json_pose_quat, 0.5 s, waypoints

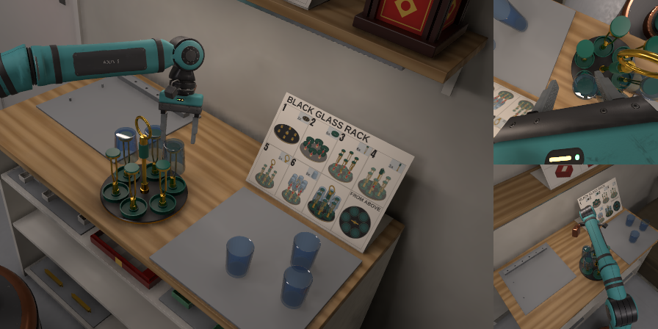R 533 -515 216, -36 -16 -92, -39 92 0, 69. Base. Camera -448 -1083 1064, 73 27 -63, 43 -90 11
{"arm": {"position": [0.533, -0.515, 0.216], "rotation": [0.198, 0.193, -0.960, 0.041], "gripper": 0.069}, "base": [0.000, 0.000, 0.000]}

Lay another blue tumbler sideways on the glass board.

{"arm": {"position": [0.445, -0.622, 0.206], "rotation": [-0.066, 0.024, -0.997, 0.000], "gripper": 0.092}, "base": [0.000, 0.001, 0.000]}
